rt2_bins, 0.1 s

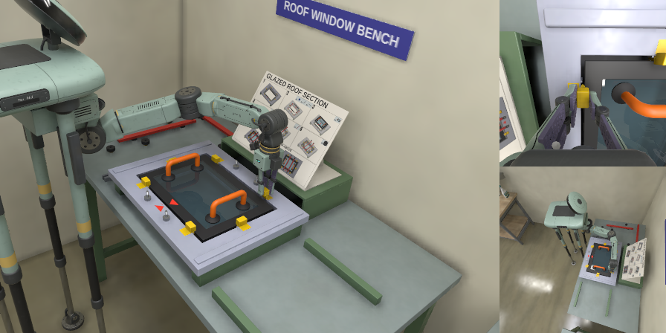R 554 -526 131, 0 0 -100, -99 13 0, 19. Base. Camera -386 -1246 953, 65 55 -53, 68 -73 8

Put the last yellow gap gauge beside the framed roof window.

0 128 128 126 128 128 128 231 128 128 128
